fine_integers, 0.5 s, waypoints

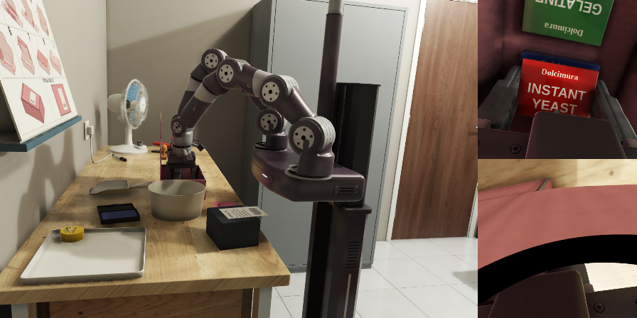R 397 -356 887, 7 0 -100, 0 -100 0, 13. L 391 -185 901, 0 -15 -99, -100 -1 0, 74. Base. Camera 478 1144 1281, -21 -96 -20, -98 21 6
39652,-35623,88707,-31355,2,-1053,1326,39120,-18475,90088,21593,-21327,1594,7412,0,0,0

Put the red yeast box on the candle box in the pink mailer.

39662,-35606,88635,-31347,7,-999,0,39099,-18485,89792,21595,-21328,1572,8512,-11,4,-1
